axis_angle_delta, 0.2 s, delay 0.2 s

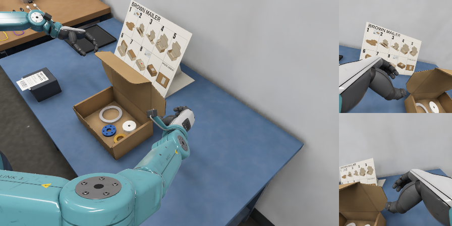R 588 -242 1009, 15 82 -55, 98 -20 -4, 43, tips 15 18 124, 21 76 126, 4 76 125. L 596 247 1000, 1 -86 -52, -98 -10 16, 43, tips 15 -18 124, 21 -76 125, 4 -75 125. Base. Camera 219 -634 1597, 47 49 -73, 73 -68 0

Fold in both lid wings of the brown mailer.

right position: 3.6 0.9 -0.9; rotation: 0.48 0.81 0.35 10.1; gripper: 4.4; thumb: 0.0 0.0 0.0; middle: 0.0 0.0 0.0
left position: 2.8 -1.7 0.0; rotation: -0.59 0.37 0.72 4.1; thumb: 0.0 0.0 0.0; index: 0.0 0.1 0.0; middle: 0.0 0.1 0.0
base: 0.0 0.0 0.0
